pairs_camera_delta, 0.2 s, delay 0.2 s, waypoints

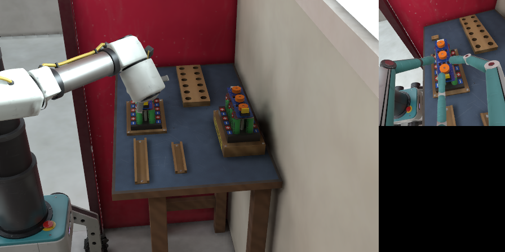R -125 -103 1373, -9 -3 100, 77 63 9, 32, tips 0 -22 199, 20 12 199, -19 11 199. Camera 804, -1 -84 -55

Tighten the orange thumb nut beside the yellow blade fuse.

position x=-1 y=-6 z=+10 rotation rx=-20.8 ry=-5.0 rz=-37.2 grip=+1 index index_x=-1 index_y=-1 index_z=+0 middle middle_x=+0 middle_y=+0 middle_z=+0
